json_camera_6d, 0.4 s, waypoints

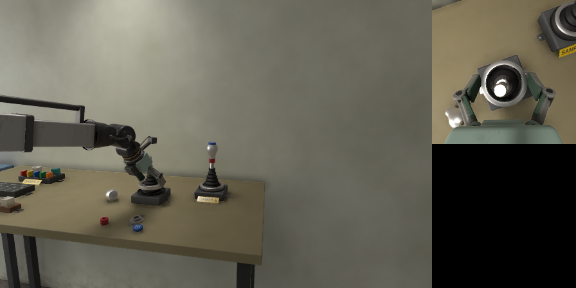R -229 135 956, 28 70 66, 87 10 -48, 88. Camera 368, 1 -98 -18
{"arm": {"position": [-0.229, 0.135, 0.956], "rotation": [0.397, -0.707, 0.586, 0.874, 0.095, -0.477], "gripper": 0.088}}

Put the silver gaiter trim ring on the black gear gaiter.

{"arm": {"position": [-0.229, 0.153, 0.959], "rotation": [0.395, -0.712, 0.580, 0.874, 0.097, -0.477], "gripper": 0.079}}
